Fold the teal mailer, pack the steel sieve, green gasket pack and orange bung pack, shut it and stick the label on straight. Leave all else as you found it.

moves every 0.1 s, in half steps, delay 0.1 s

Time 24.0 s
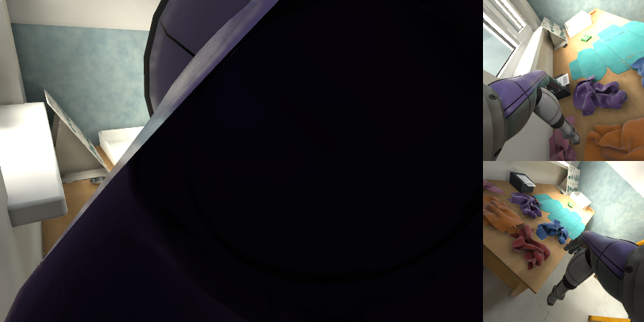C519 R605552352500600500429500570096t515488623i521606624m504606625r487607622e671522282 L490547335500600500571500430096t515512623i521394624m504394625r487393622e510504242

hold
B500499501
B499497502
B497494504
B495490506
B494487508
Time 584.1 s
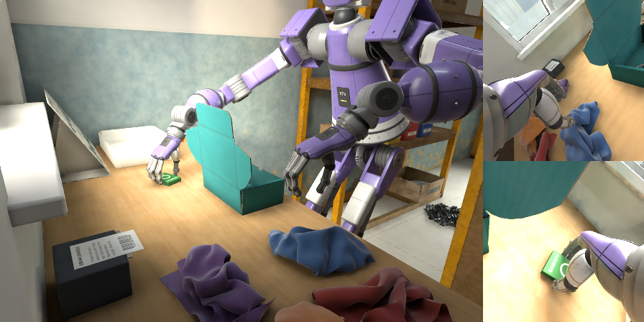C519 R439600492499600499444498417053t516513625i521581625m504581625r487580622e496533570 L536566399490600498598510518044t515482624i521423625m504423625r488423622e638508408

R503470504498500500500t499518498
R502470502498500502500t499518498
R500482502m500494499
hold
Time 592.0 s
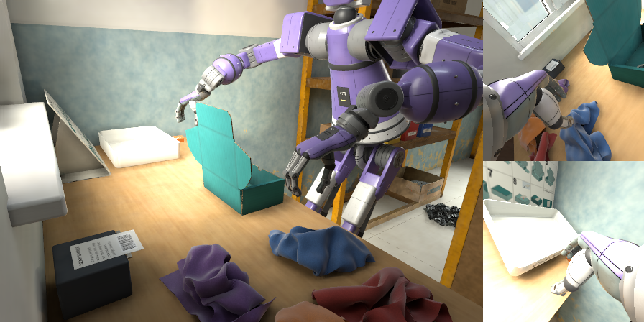C519 R441570578493600505414491549069t515505625i521588625m504589625r487589622e511502620 L536566399490600498598510518044t515482624i521423625m504423625r488423622e638508408

R447530589500532502500
R449532589500532502500
R449534587502530502500
R447538587502530502500
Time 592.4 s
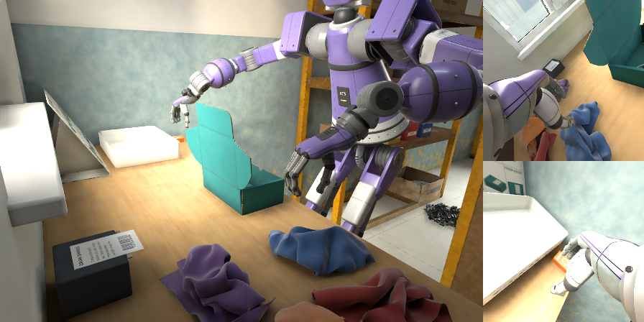C519 R429576597494600506427491568069t515505625i521588625m504589625r487589622e510509617 L536566399490600498598510518044t515482624i521423625m504423625r488423622e638507408

R451536578503528504500
R471524547502518502500
R489510518
hold
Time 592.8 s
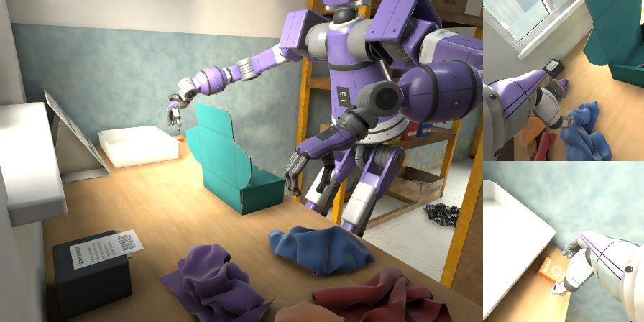C519 R421582611495600508440490579069t515505625i521588625m504589625r487589622e508517612 L536566399490600498598510518044t515482624i521423625m504423625r488423622e638508408

hold
hold
hold
R500500498
hold
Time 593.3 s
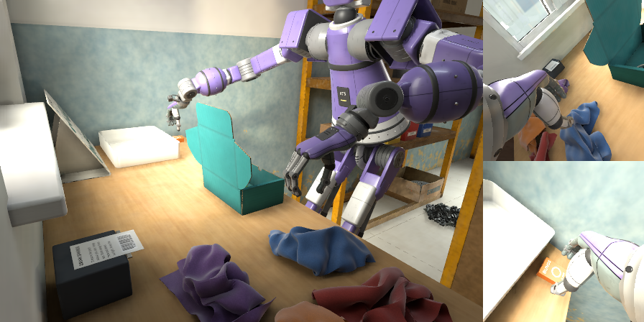C519 R421582610494599509440489579069t515505625i521588625m504589625r487589622e508517612 L536566399490600498598510518044t515482624i521423625m504423625r488423622e638508408

R500500498
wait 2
R491534518493500497500
R481568533489500494500
R482572531491500493500
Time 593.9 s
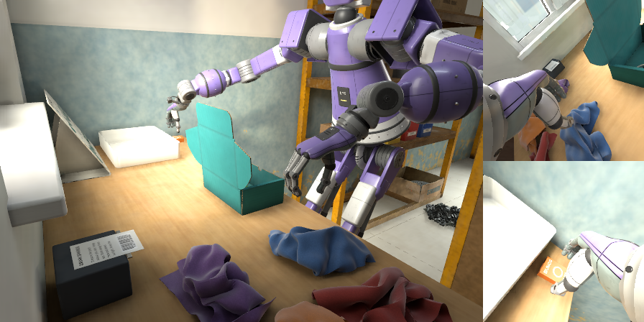C519 R419589614497600505439494579069t515505625i521588625m504589625r487589622e507520608 L536566399490600498598510518044t515482624i521423625m504423625r488423622e638508408

R489556518493500495500
R495540509
R498526502
R500516502
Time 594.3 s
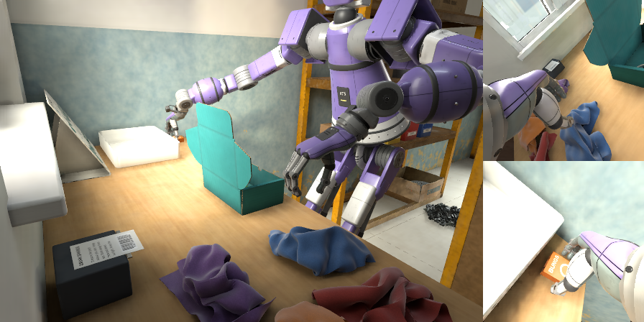C519 R417598616499600501439498579069t515505625i521588625m504589625r487589622e504525602 L536566399490600498598510518044t515482624i521423625m504423625r488423622e638508408

R500510502
hold
hold
Rt500502500i500497500m500497500r500498500
Rt500508500i500491500m500492500r500492500
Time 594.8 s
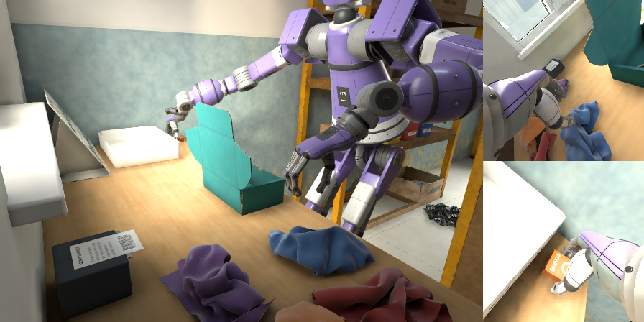C519 R417600616499600502439498579069t515505625i521588625m504588625r487589622e504526601 L536566399490600498598510518044t515482624i521423625m504423625r488423622e638508408

Rt500511500i500488500m500488500r500488500
Rt500511500i500488500m500488500r500488500
Rt500510500i500489500m500489500r500489500
Rt500505500i499499500m500501500r500499500
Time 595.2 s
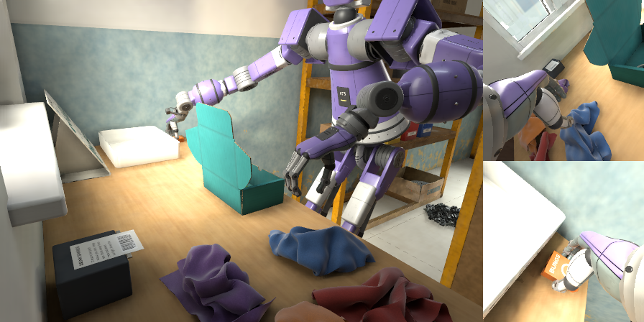C519 R417600616499600502439498580051t515511625i521577626m504577626r487577622e504526601 L536566399490600498598510518044t515482624i521423625m504423625r488423622e638508408

Rt500513498i499497499m500501499r500499499
Rt500520497i499495499m500500499r500498499
R500498500t500518498i500492499m501497499r501498499
R502488500t500518497i500488498m501493498
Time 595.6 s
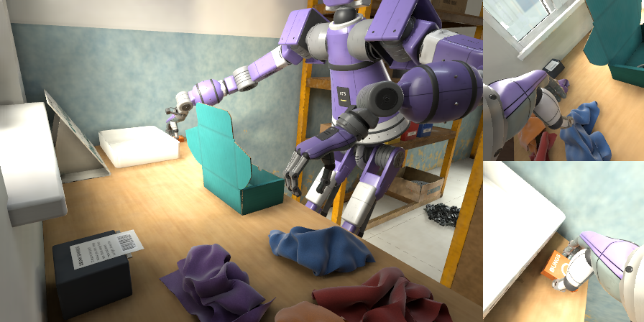C519 R418600616499600502439498579050t516514624i521579626m504579625r487578622e504526601 L536566399490600498598510518044t515482624i521423625m504423625r488423622e638508408

R504476499i500487498
R504470499502500502500t499518497m500493499
R504472499i500489498m500494499r500498500
R502482500
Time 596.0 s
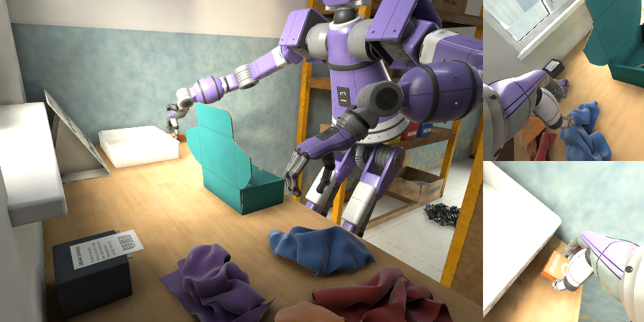C519 R418594616498600503439496579050t515513624i521578625m504578625r488578621e506523605 L536566399490600498598510518044t515482624i521423625m504423625r488423622e638508408

hold
hold
hold
hold
R522458497502496502500e517458546
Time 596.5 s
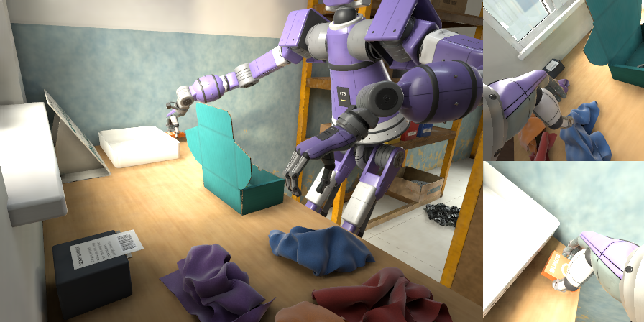C519 R418593616498600503439497579050t515513624i521577625m504578625r488578622e506523606 L536566399490600498598510518044t515482624i521423625m504423625r488423622e638508408

R543418489502490502500
R555414477502484502500
R551440464500482500500
R545462453500480498500
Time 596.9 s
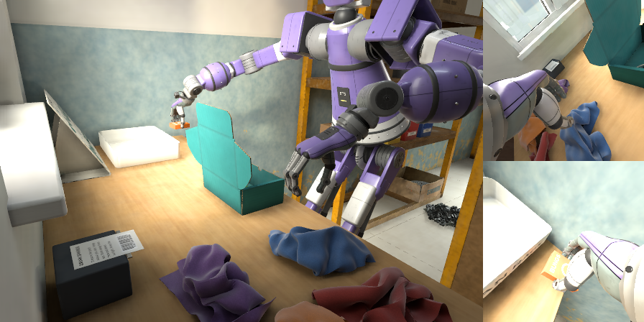C519 R428578612495600504432494573050t515513624i521577625m504578625r488578622e512503620 L536566399490600498598510518044t515482624i521423625m504423625r488423622e638508408

R542478443500480498500
R542486431500476498500
R541490423500474498500
R538490417500474498500
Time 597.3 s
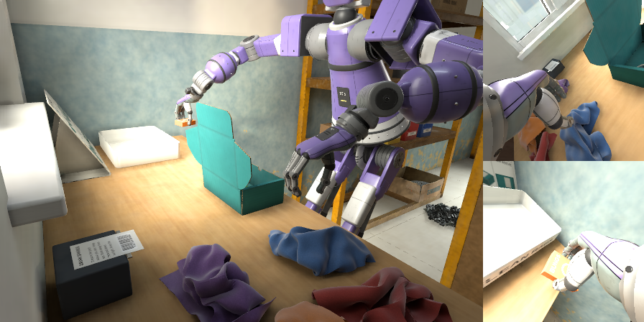C519 R437574598495600504420494560050t515513624i521577625m504578625r488578622e512492622 L536566399490600498598510518044t515482624i521423625m504423625r488423622e638508408

R537490411498472498500
R536492405498470498500
R535492400500470498500
R535494398500470500500
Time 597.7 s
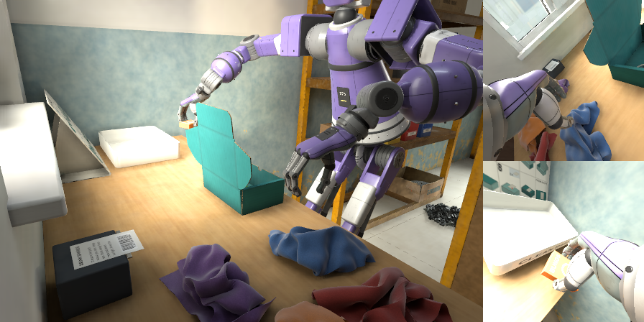C519 R445572578495600503409494542050t515513624i521577625m504578625r488578622e512496622 L536566399490600498598510518044t515482624i521423625m504423625r488423622e638508408

R535496398500468500500
R537496397498468500500t501518497i500490499
R539496399498468498500
R540498403500470498500e491560469
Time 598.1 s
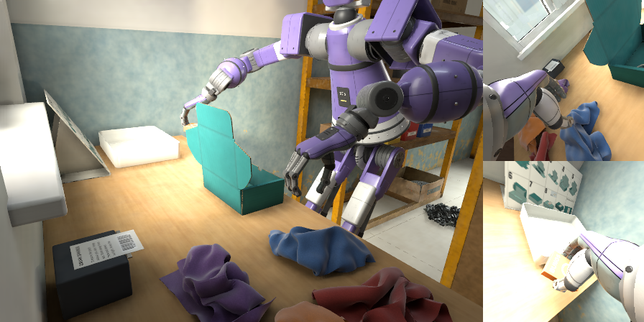C519 R453571556495600501402494520050t515513624i522578625m504578625r488578622e512510618 L536566399490600498598510518044t515482624i521423625m504423625r488423622e638508408

R544500402500470500500
R545500408500470500500
R549500414500468500500
R552500415498466500500
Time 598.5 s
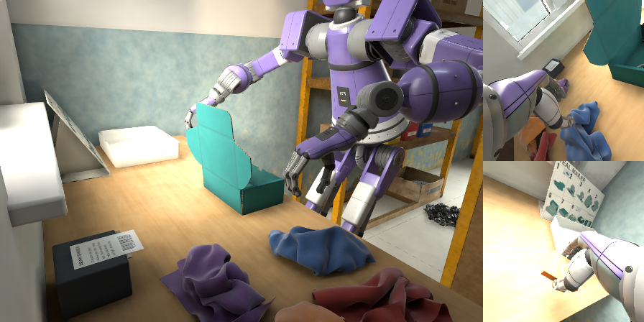C519 R463571536494600501400494497050t515513624i522578625m504578625r488578622e510523610 L536566399490600498598510518044t515482624i521423625m504423625r488423622e638508408

R552500415498464498500
R552500417500462498500
R556500417500462500500e490532459
R556500419500464500500
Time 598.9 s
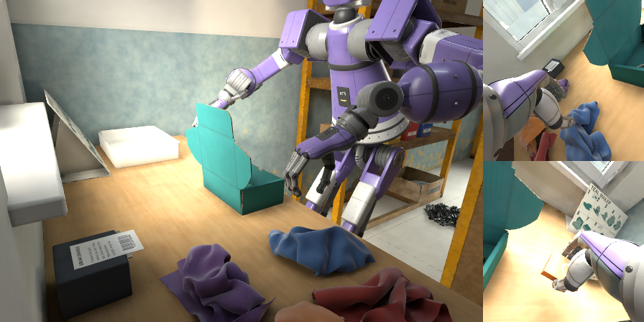C519 R475571518495600499405495470050t515513624i522578625m504578625r488578622e509531601 L536566399490600498598510518044t515482624i521423625m504423625r488423622e638508408

R554500419498466500500
R554502417498472498500
R554500415500478498500
R553502413500484500500e495542416
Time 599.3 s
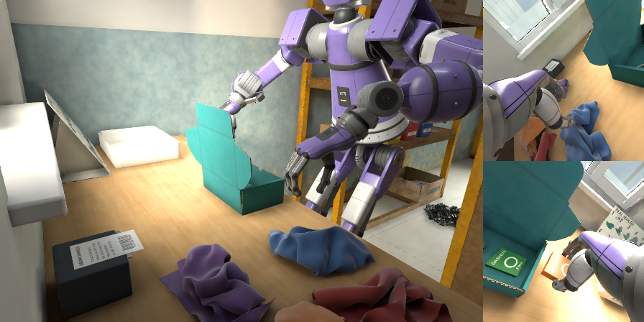C519 R487571500495600497413495450050t515513624i522578625m504578625r488578622e507540588 L536566399491600498598510518044t515482624i521423625m504423625r488423622e638508408

R551508413500490500500e499538413
R551512411498492500500e506536406
R546512418498494500500e511530413
R529508449e510516446
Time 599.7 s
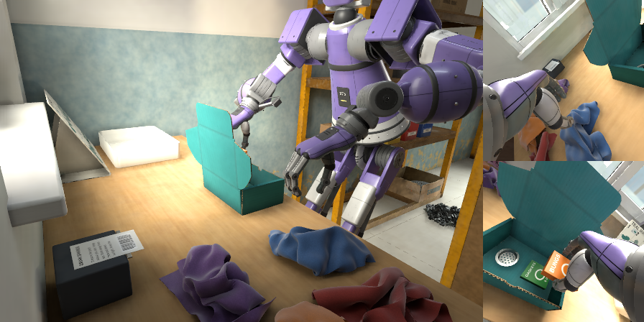C519 R498573481495600497417494445050t515513624i522578625m504578625r488578622e508547569 L536566399490600498598510518044t515482624i521423625m504423625r488423622e638508408

hold
hold
hold
R500500500
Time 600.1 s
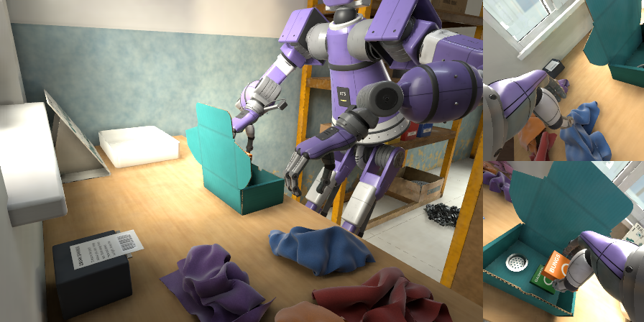C519 R499574479495600497417494445050t515513624i522578625m504578625r488578622e509548566 L536566399490600498598510518044t515482624i521423625m504423625r488423622e638508408

hold
R495516497
R489544494
R489568492502500498500
R491588493503500495500
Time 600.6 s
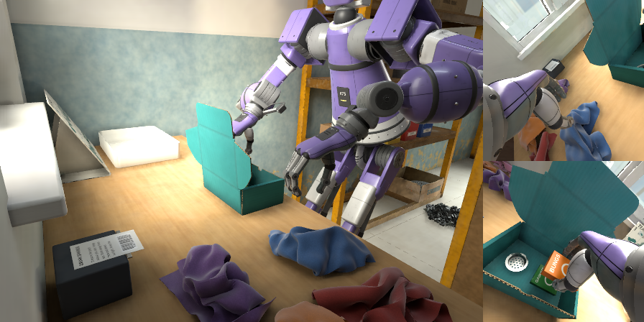C519 R497580478496600497417495445050t515513624i522578625m504578625r488578622e511550567 L536566399490600498598510518044t515482624i521423625m504423625r488423622e638508408

R495578495503500495500
R500550500
R500526500e501500504
R498516502
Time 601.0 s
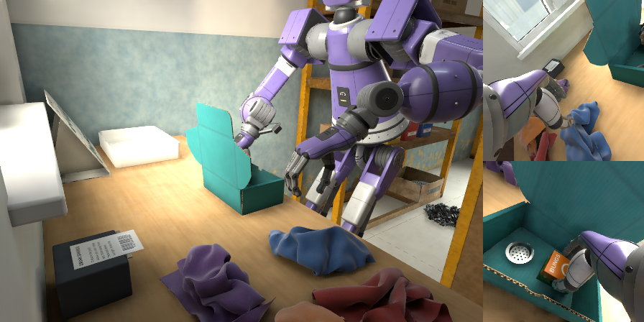C519 R497594477498600499417498445050t515513624i522578625m504578625r488578622e514552567 L536566399490600498598510518044t515482624i521423625m504423625r488423622e638508408

R498508500t501509499i500495499m500497499r500499500
Rt501500500i500499500m500499500r500499500
Rt500499500i500501500m500501500r500501500
Rt499499500i500502500m500502500r500502500
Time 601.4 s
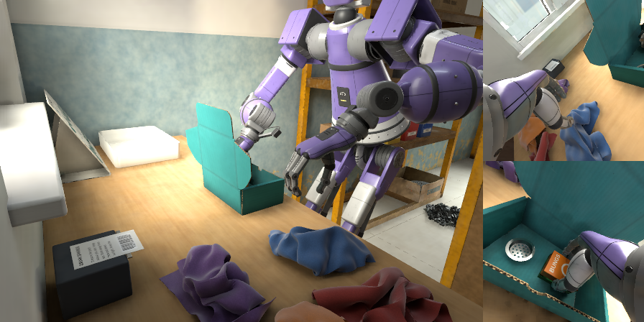C519 R497595477498600499417498445052t516511624i522578625m504578625r488578622e514551568 L536566399490600498598510518044t515482624i521423625m504423625r488423622e638508408

Rt499499500i500503500m500503500r500503500
Rt500498500i500503500m500503500r500504500
Rt500495500i500506500m500506500r500506500
Rt500497500
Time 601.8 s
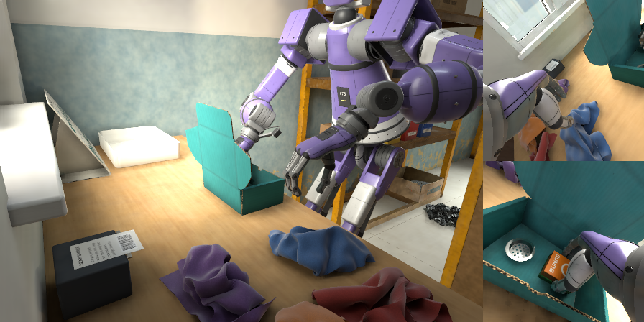C519 R497595477498600499417498445057t515510624i522582625m504582625r488582622e514551568 L536566399490600498598510518044t515482624i521423625m504423625r488423622e638508408

hold
Ri499501500
R500490500r500501500
R500472500498500502500
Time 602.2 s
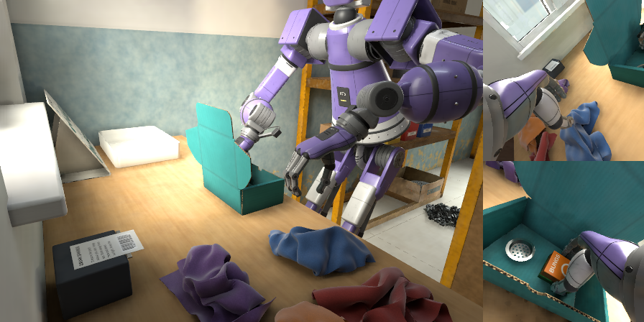C519 R497595477498600499417498445064t515507624i521586625m504586625r488586622e513551568 L536566399490600498598510518044t515482624i521423625m504423625r488423622e638508408

R502448502t500501500
R505424503499500504500
R509414505495500507500t500506500i500495500m500495500r500495500
R516412510492500513500e486488502
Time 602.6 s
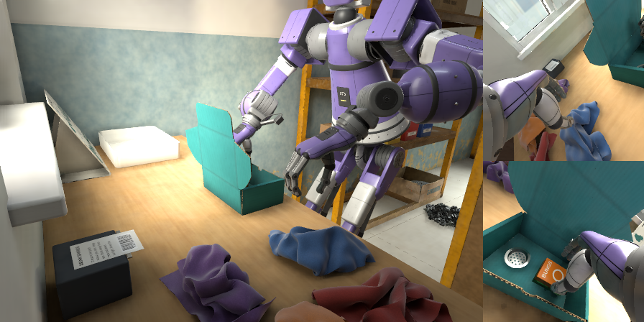C519 R497580478494600496417493445062t515509624i521585625m504585625r488586622e511550567 L536566399490600498598510518044t515482624i521423625m504423625r488423622e638508408

R516436510492500513500t500505500i500495500m500495500r500495500e488492504
R509468505t500502500i500499500m500499500r500497500
Rt500507500i500496500m500498500
Rt499500500i500499500m500499500
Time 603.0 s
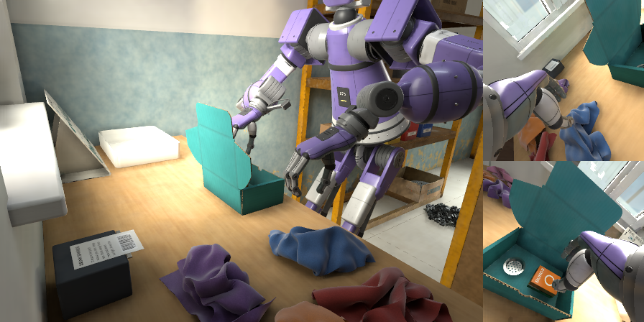C519 R499571479488599492418486445052t515514624i521580625m504581625r488580622e510549568 L536566399490600498598510518044t515482624i521423625m504423625r488423622e638508408

R500500500500500500500t500506500i500495500m500497500r500499500
R500494500t500499500i501500500m500499500e512504500 L500494500
R498478498498500502500t500499500e534506499 L498478500e503492504
R498460498i500501500e550496494 L498460498498500502500e503482508
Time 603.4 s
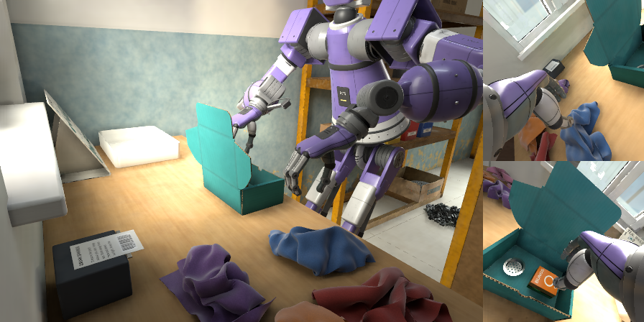C519 R499569479488599492418485445047t515516624i521578625m504579625r488579622e513549567 L536563399490600498598510518044t515482624i521423625m504423625r488423622e638507408

R498448498e553484492 L500448498e504474512
R498440498500500502500e553476488 L498438498498500502500e504468512
R500444498e549470490 L498442500e502468512
R500452500500500502500e544464495 L500452500e500470512
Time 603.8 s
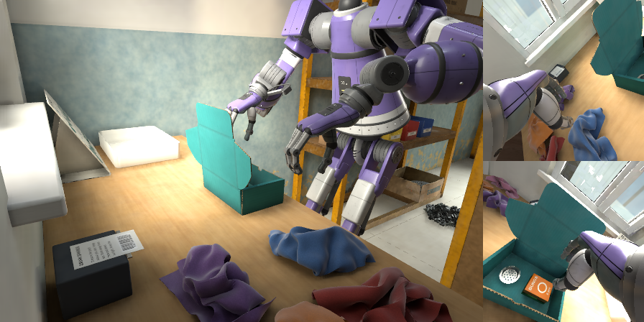C519 R498556479487599491418484445049t515515624i521578625m504579625r488579622e524544565 L535551399488599497598512518044t515482624i521423625m504423625r488423622e639500410

R500458500e540464500 L502460500e500474514
R500464502e542466498 L502464502e498478516
R504472501500500498500e548468497 L502472502e497482519
R504490501502500498500e553472500 L502490502501500496500e493490521
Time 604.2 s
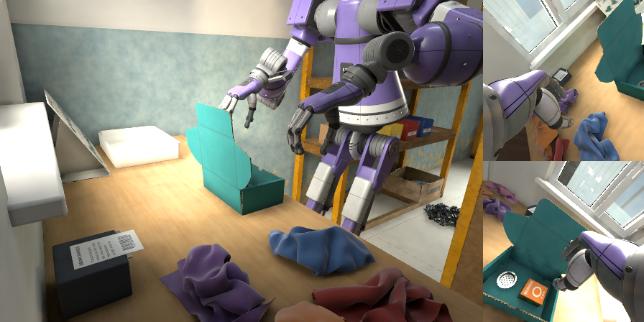C519 R499548479487599491418484445049t515515624i521578625m504579625r488579622e533537565 L536543399489599497598512518044t515482624i521423625m504423625r488423622e638495414

R504504501502500498500e544490497 L502506502e492502515
R502510502e524504496 L502512502502500498500
hold
hold
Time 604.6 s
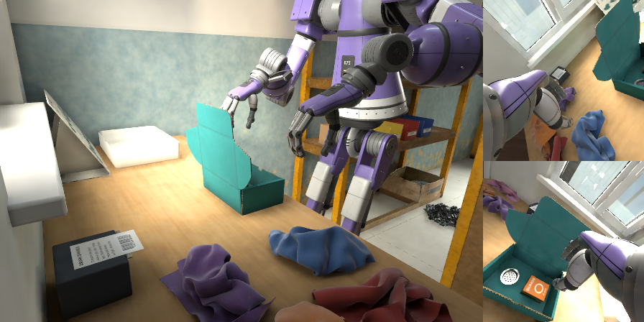C519 R499550479488599492418486445049t515515624i521578625m504579625r488579622e539536564 L536544399490600499598510518044t515482624i521423625m504423625r488423622e638496416

R500496500500500500500
R498486498500500500500t500502500i500499500r500498500 L502498512500498500500m500499500r500502500
R493450491497500505500t500506500i500497500m500498500 L511502547498490502500t501495500i500502500m500501500
R487422484492500511500t500503500i500497500m500497500r500497500 L520506578499484504500t500497500i500503500m500503500r500503500
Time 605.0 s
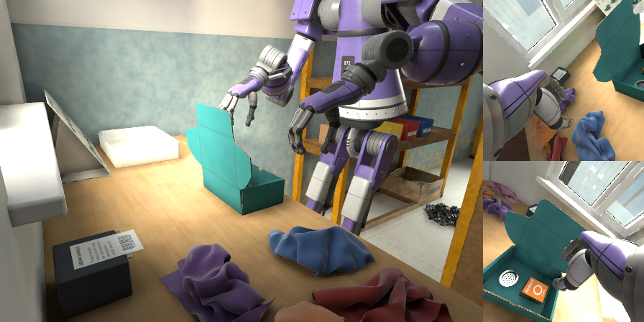C519 R498545478487599491418485445046t515517624i521577625m504579625r488578622e538535562 L537544403490599498597510521043t515482624i521424625m504423625r488424622e640496416

R482414476489500518500t500505500i500497500m500498500r500497500 L523506596499480504500t500497500i500504500m500504500r500503500
R475424469487500522500t500499500i500499500r500497500 L522504592499480504500t500498500i500504500m500504500r500504500
R468434460482500527500t500504500i500495500m500495500r500495500 L518504578501484504500t500499500i500501500m500499500
R465448459482500527500i500496500e472482492 L515502558500488502500t501492499i500503500m500501500
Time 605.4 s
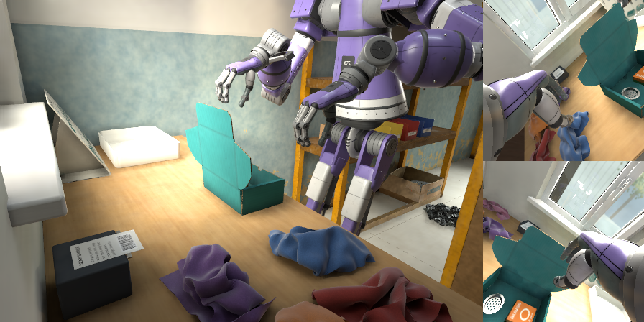C519 R493528471472594481422466448040t515520624i521574625m504576625r488574622e533533556 L541545422487599495593514534036t515478624i521428625m504427625r488428622e645500420

R480470475488500516500m500495500e476486500 L507502531500492500500t500499500i500501500m500502500
Rt501509498i500495499m500498499e490494503 Lt500496500i500503500m500502500
Rt500499500i500499500m500499500 Lt499503501i500499501m500500501
Rt500499500i500501500 Li500499500m500500501r500499500
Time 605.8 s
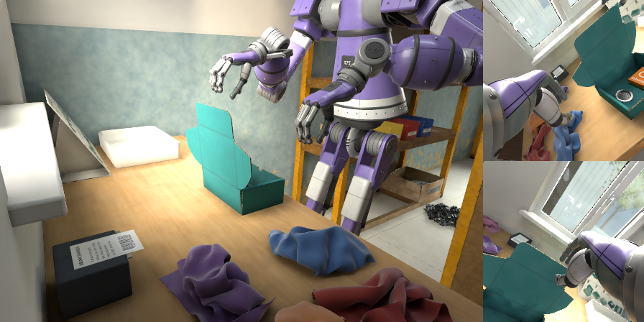C519 R490525468465591477424458450028t516527624i521568625m504571625r488571622e530531556 L542545426487599495592514537031t515475624i521430625m504428625r488429622e645502421

Li500499500m500501500r499500500
Lt500501500r499500500
L502498502r500501500
Lr501500500
hold
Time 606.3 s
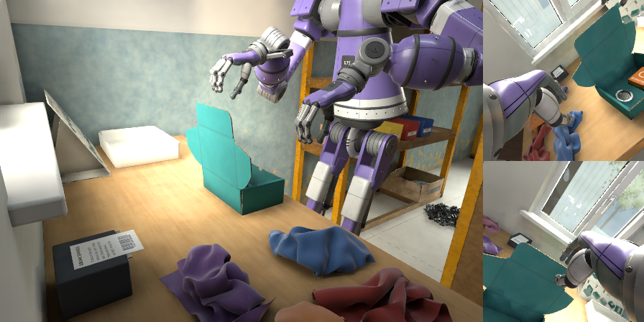C519 R490525468466591477424458450033t515523624i521571625m504571625r488571622e530531556 L542545426487599495592514537033t515477624i521429625m504429625r487429622e645502421

hold
R480502461r500498500e478482473
R460506425t500505500i500497500m500499500r500495500e452462453
R462526435t500501500i500498500m500498500r500498500e465470469
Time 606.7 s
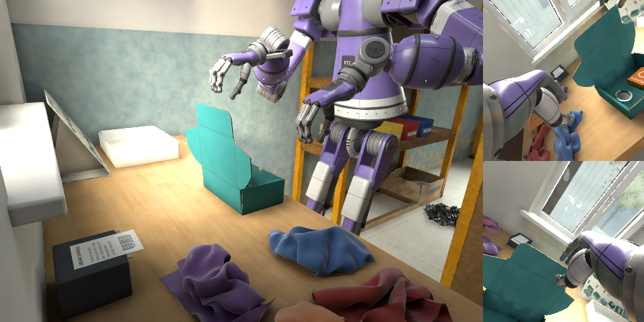C519 R487525463465591477424458450033t515523624i521571625m504571625r488570622e525527551 L543545426487599495592514537033t515477624i521429625m504429625r488429622e645502421

R477544469t500504500i500496500m500495500r500495500e493494495
R491540491498500502500t500503500i500496500m500495500r500495500e505506507
R498524500i500496500m500495500
R500510500t500503500i500496500m500496500
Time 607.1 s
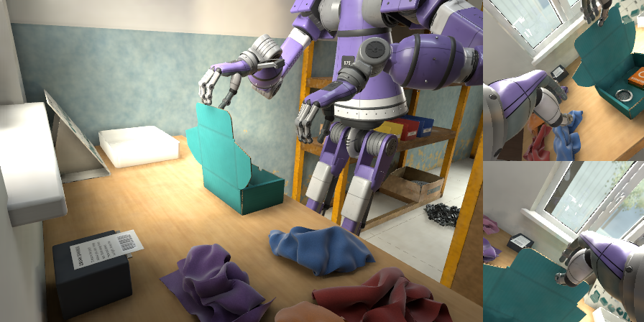C519 R483533456465591477424458450023t515528624i521566625m504566625r488564622e525526551 L543545426487599495592514537033t515477624i521429625m504429625r488429622e645502421

Rt500505499i500497499m500498499
Rt501512497i500494498m500497499
Rt501517495i500491497m500495498r500496500
Rt502521492i500488496m500494498
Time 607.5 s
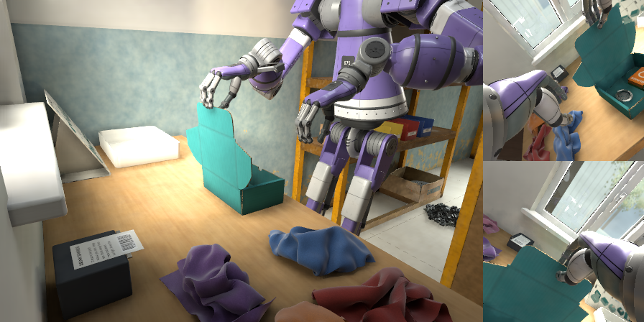C519 R483533456465591476425458450010t516536622i521561624m504562624r488563622e525527551 L542545426487599495592514537033t515477624i521429625m504429625r488429622e645502421

Rt502519491i499488496m500493497r500496500
Rt502517492i499488496m500494498r500497500
Ri499488496r500497500
Ri500487495m500494498r500495498
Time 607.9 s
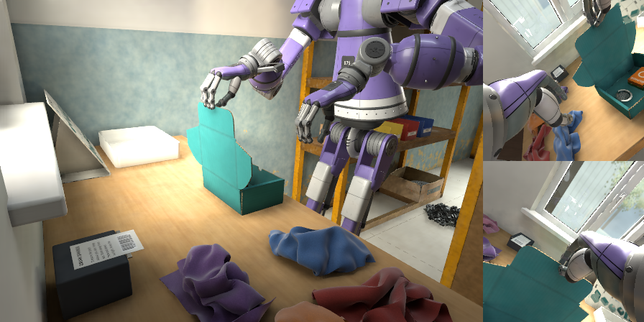C519 R483533456465591477425458450000t516544620i520557623m504558623r488559622e525527551 L542545426487599495592514537033t515477624i521429625m504429625r488429622e645502421

Rt502517492i500486495m500494498r500494498
Rt502518492m501493498
Rr501496498
R502500502t502520491i498486494r501496498
R509504505
R518506509
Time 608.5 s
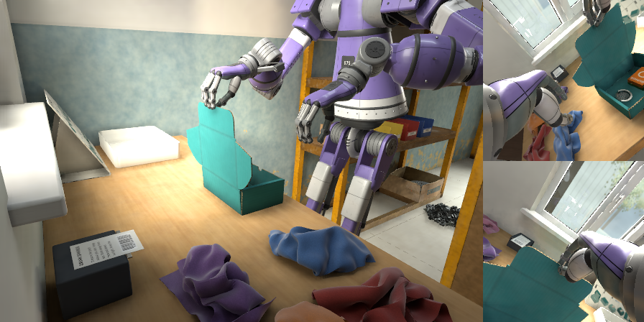C519 R483533456465591476425458450000t516544621i520556624m505557624r488558622e525527551 L542545426487599495592514537033t515477624i521429625m504429625r488429622e645502421

R527512516498500502500
R529518518497500505500
R527524518493502509500t503519491i501485494m500492497
R525528516490502516500
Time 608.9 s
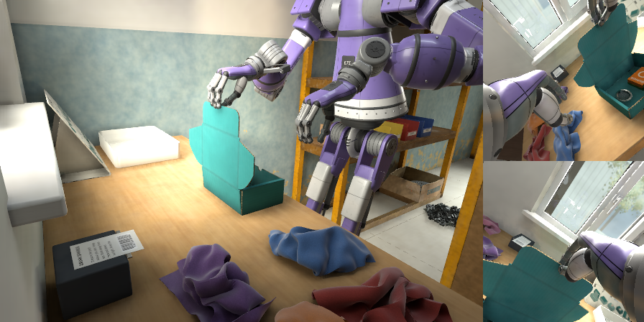C519 R488533460462589474426453451000t516544621i519556624m505557624r487558622e529530556 L543545426487599495592514537033t515477624i521429625m504429625r488429622e645502421

R520532513489500520500 L498500498
R516532510487500522500
R513526506484500525500
R513524506482502527500e529514532
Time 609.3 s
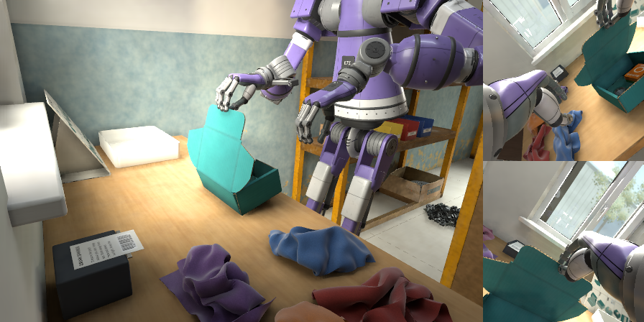C519 R492537462448578465435438457000t517545621i523556624m505557625r487558622e536534564 L542546426487599495592514537033t515477624i521429625m504429625r488429622e645502421

R513526506482500527500
R511528506482500527500
R513532508482500527500
R513534508482500529500
